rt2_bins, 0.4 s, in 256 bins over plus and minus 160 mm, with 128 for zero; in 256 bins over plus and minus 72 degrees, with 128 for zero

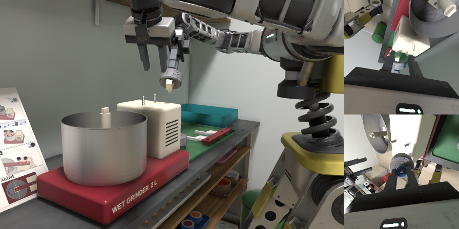R 380 -135 322, 4 62 -78, -5 -78 -62, 25. L 402 50 334, -4 -53 -85, 99 -16 5, 36. Base. Camera 266 736 348, 13 -97 -20, -99 -13 3

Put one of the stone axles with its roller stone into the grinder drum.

0 140 165 136 137 128 134 255 127 103 133 122 133 141 171 128 128 128
